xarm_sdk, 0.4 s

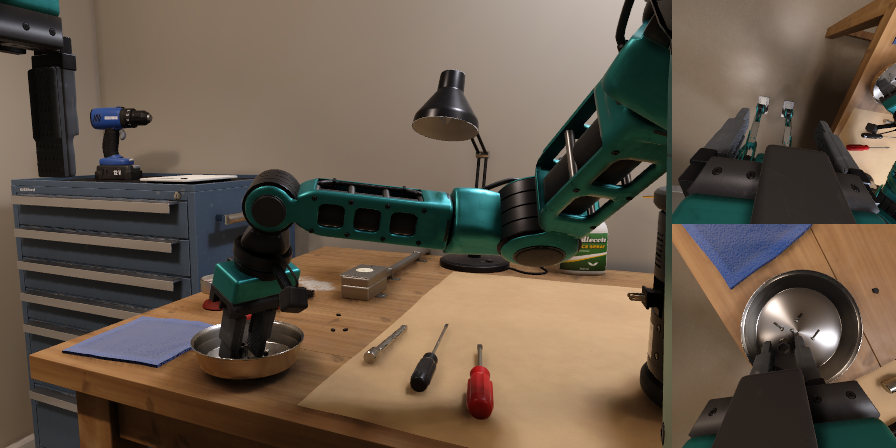R 524 -352 798, 32 -12 -94, -34 -94 0, 31. L 472 -19 1045, 0 0 -100, 0 -100 0, 94. Camera 128 182 1052, 43 -89 -14, -90 -44 -1
right.set_servo_cartesian([523.8, -351.7, 797.9, -179.9, -20.2, -19.9])
right.set_gripper_position(282)
left.set_servo_cartesian([472.3, -19.2, 1045.2, 180.0, 0.0, 0.0])
left.set_gripper_position(850)

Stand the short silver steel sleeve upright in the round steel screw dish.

right.set_servo_cartesian([523.5, -351.7, 820.3, -179.9, -20.2, -19.9])
right.set_gripper_position(286)
